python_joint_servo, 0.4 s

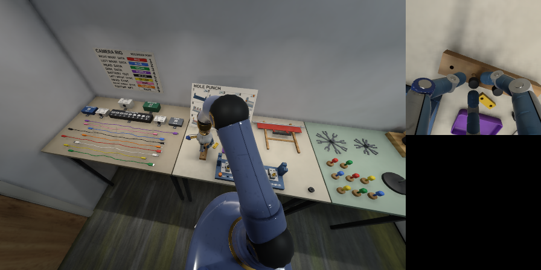R joints -35 46 -7 97 8 38 32, 489 241 58, 0 0 -100, 99 -15 0, 25, tips 0 -21 146, 18 10 146, -18 10 146. Torso joints 573. Base. Camera 14 165 790, 61 11 -79, 18 -98 0
arm.servo_j([-0.607, 0.796, -0.127, 1.694, 0.146, 0.659, 0.555])
arm.gripper.move(0.025)
arm.move_thumb(0.000, -0.021, 0.146)
arm.move_index(0.018, 0.010, 0.146)
arm.move_middle(-0.018, 0.010, 0.146)
torso.move(0.573)
base.move(0.000, 0.000, 0.000)

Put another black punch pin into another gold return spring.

arm.servo_j([-0.607, 0.800, -0.127, 1.692, 0.146, 0.658, 0.556])
arm.gripper.move(0.018)
arm.move_thumb(0.000, -0.017, 0.146)
arm.move_index(0.014, 0.008, 0.146)
arm.move_middle(-0.014, 0.008, 0.146)
